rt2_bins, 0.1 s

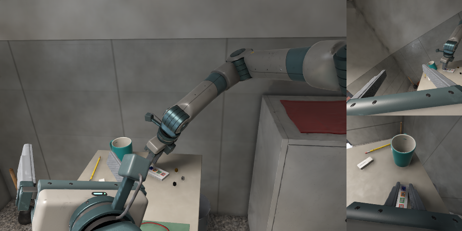R 625 -439 35, 44 -25 -87, -50 -87 0, 31. L 635 23 386, 60 -80 -7, -75 -52 -42, 128. Camera 411 365 641, 13 -89 -44, -99 -13 -3

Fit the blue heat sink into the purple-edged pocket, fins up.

0 122 132 141 128 128 128 176 128 128 128 128 128 128 0
